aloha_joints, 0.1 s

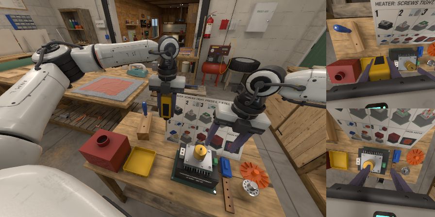R joints 112 18 -108 91 -66 75 -124, 457 -32 218, -2 7 -100, 19 -98 -8, 77. L joints 107 41 -95 94 -76 95 -110, 482 205 262, -1 -1 -100, 30 -95 1, 42. Torso joints 395. Base. Camera 147 41 577, 70 38 -61, 47 -88 0
[1.866, 0.722, -1.660, 1.636, -1.335, 1.660, -1.924, 0.33, 1.955, 0.311, -1.892, 1.589, -1.159, 1.317, -2.162, 0.60, 0.395, 0.000, 0.000, 0.000]

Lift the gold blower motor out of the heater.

[1.853, 0.817, -1.685, 1.624, -1.372, 1.659, -1.995, 0.25, 1.970, 0.178, -1.881, 1.536, -1.146, 1.342, -2.093, 0.60, 0.394, 0.000, 0.000, 0.000]
